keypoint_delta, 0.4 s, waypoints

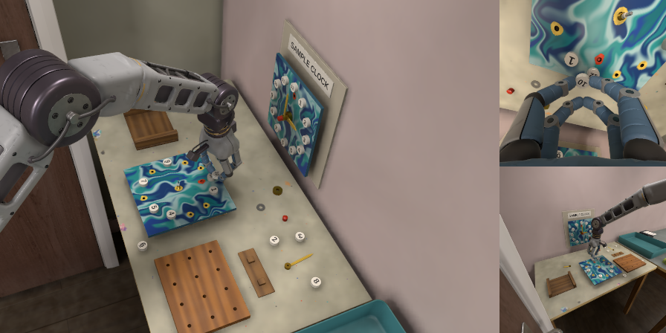R -8 847 782, 9 99 11, -74 -1 68, 16, tips 18 -16 146, 18 16 146, -18 6 145, -18 -5 146. Base. Camera 1723, 5 73 68, 100 -7 0

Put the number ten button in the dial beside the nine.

R427491557484500521499500491t500512495i500483493m500485492r500515492 B500500500
